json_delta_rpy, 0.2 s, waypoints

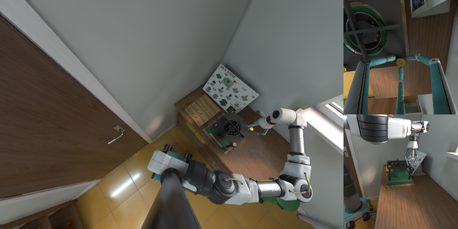R 500 -457 201, 0 0 -100, 39 -92 0, 38, tips 0 -25 199, 22 13 199, -22 13 200. Base. Camera 33 10 1135, 34 15 -93, 39 -92 -1

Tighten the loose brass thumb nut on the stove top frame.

{"arm": {"position": {"x": 0.7, "y": -0.3, "z": 0.5}, "rotation": {"roll": 0.1, "pitch": 0.0, "yaw": 26.5}, "grip": 0.14, "thumb": {"thumb_x": 0.0, "thumb_y": 8.0, "thumb_z": 0.0}, "index": {"index_x": -7.0, "index_y": -4.0, "index_z": 0.0}, "middle": {"middle_x": 8.0, "middle_y": -5.0, "middle_z": 0.0}}, "base": {"forward": -0.1, "left": 0.0, "turn_left": 0.0}}
